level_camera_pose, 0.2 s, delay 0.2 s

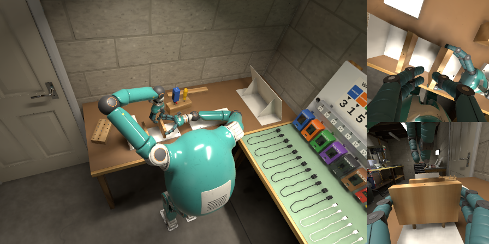R 2 1137 901, -92 5 -39, -39 2 92, 125, tips 0 -75 144, 12 66 146, -12 68 148. L -36 1054 879, 0 100 0, 72 0 69, 15, tips 0 17 146, 12 -15 147, -12 -15 147. Base. Camera 1234, 9 77 64, 99 -12 0
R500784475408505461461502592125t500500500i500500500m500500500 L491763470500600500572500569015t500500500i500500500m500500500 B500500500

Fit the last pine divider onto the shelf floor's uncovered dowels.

R501786475408505461461502592110t500524506i500471503m500487503 L495769471500600500572500569015
